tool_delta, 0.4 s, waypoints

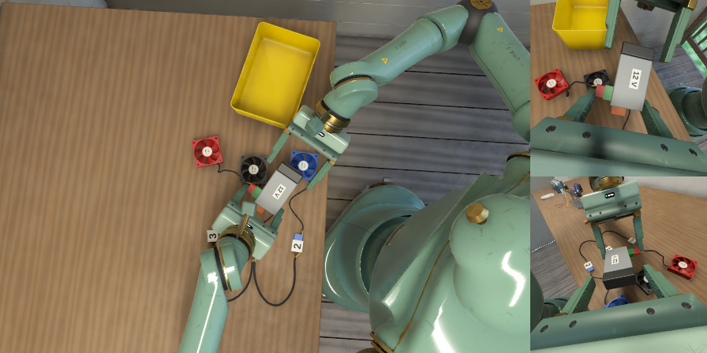R 47 930 88, -51 53 -68, -83 -8 56, 85. L -16 957 23, 31 77 56, 83 8 -56, 77. Camera 1041, -1 100 8, 100 1 0

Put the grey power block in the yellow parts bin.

R476474426500500500500 L519480505509501489460
